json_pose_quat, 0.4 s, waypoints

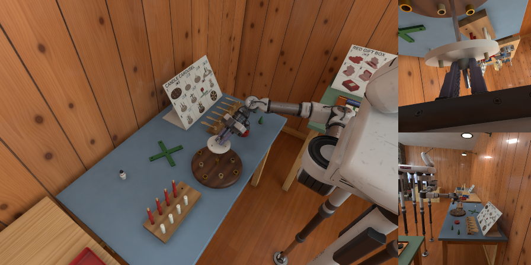R 642 -88 201, 24 78 -58, -96 30 1, 16. Base. Camera 310 548 990, 40 -57 -72, -82 -58 0
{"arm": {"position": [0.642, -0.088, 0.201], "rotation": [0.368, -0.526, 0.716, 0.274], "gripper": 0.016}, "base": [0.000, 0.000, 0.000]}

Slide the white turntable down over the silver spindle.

{"arm": {"position": [0.641, -0.088, 0.118], "rotation": [0.368, -0.526, 0.717, 0.273], "gripper": 0.000}}
